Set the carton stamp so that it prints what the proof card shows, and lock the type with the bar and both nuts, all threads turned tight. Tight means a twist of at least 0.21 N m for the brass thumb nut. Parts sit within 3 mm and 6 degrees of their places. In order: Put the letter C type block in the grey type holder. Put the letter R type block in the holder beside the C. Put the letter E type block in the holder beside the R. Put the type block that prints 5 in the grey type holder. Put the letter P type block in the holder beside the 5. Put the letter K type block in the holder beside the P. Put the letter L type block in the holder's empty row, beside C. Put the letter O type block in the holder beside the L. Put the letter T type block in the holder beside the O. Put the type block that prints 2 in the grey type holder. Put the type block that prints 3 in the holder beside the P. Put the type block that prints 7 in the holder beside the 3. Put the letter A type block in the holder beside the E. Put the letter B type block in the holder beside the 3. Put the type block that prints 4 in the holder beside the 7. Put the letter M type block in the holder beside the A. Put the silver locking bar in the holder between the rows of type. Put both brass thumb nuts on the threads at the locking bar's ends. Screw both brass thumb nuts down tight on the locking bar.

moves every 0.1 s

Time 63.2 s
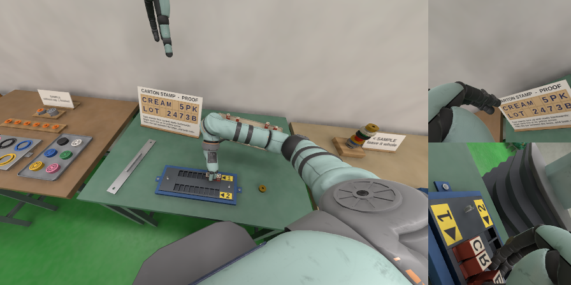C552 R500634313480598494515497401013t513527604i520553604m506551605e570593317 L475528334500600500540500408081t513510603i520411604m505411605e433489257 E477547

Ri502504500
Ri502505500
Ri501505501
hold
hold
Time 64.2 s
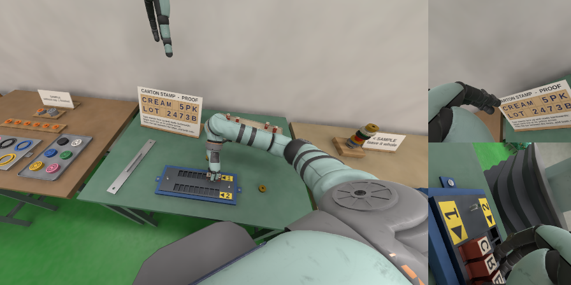C552 R500635313472596490516494401016t513527604i522560605m506551604e572595314 L475528334499600500540500408081t513510603i520411604m505411605e433489257 E477547

R499500498
hold
hold
Rt498511497m499491496
Rt499504499m500497499
Rt500499500m500501500
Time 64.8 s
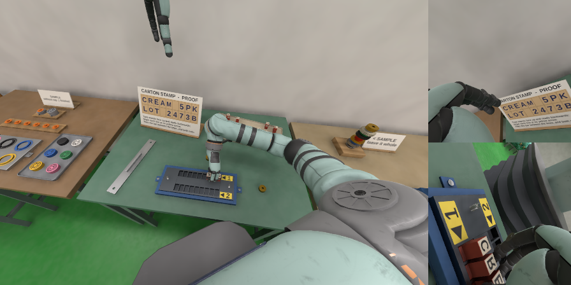C552 R500635313472596490516494401017t513526604i522560605m506551605e572595314 L475528334500600500540500408081t513510603i520411604m505411605e433489257 E477547

Rt500499500i500502500
Rt500499500i500503500m500502500
Rt500499500m500502500
Ri500499500
Ri500497500
R500497499t499499500i500496500
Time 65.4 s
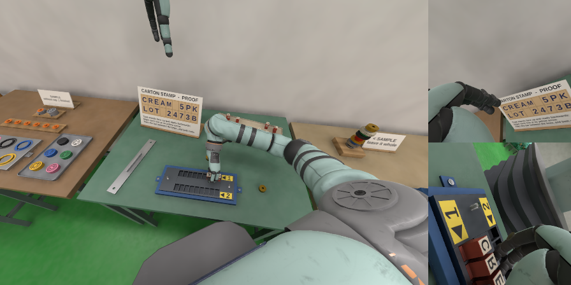C552 R500635313473596490516494401021t513523604i522561605m506554605e573596314 L475528334500600500540500408081t513510603i520411604m505411605e433489257 E477547

R500487499i500496500
R500476502500502500500
R502472516500514499500t500498500i499499500m500503500
R504474531500528497500m500504500
R506481540500537496500t500498500i499501500
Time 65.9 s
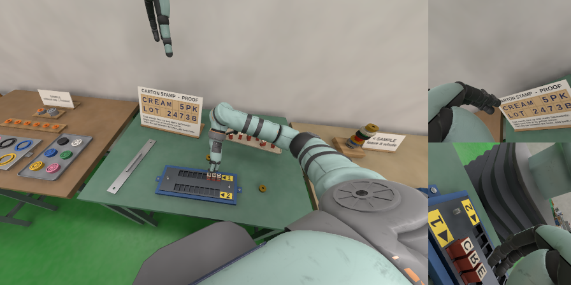C552 R501625321473596496494494400023t513522604i521557605m506556605e577589317 L475528334500600500540500408081t513510603i520411604m505411605e434489257 E477547

R507488544500541496500i499501501m499502501e516497495
R507492543500542496500t500499500
R506494541499542496500
R505495540499542497500
R504495539499542497500
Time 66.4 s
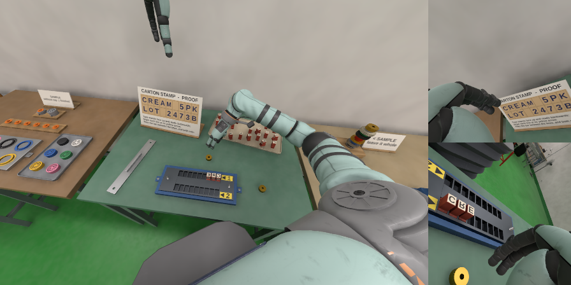C552 R505621345484598511425496434025t512520604i520559606m505559606e585587315 L475528334500600500540500408081t513510603i520411604m505411605e433489257 E477547

R504495537498543497500
R505496537497543498500
R505496537497543499500
R505496537497542499500
R505496537497542499500e494498504
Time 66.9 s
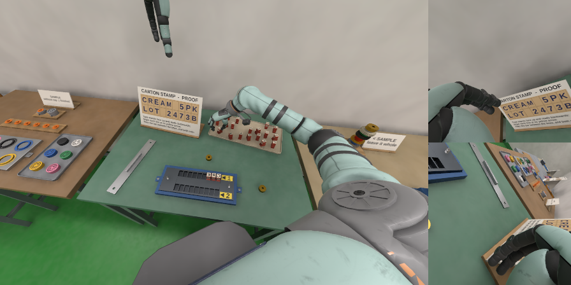C552 R508619367498599511400497509025t512520604i520559606m505559606e587584315 L475528334500600500540500408081t513510603i520411604m505411605e433489257 E477547

R505496539497543500500
R505497540497543500500
R505497541498543501500
R506497543498543502500
R507498546498542502500
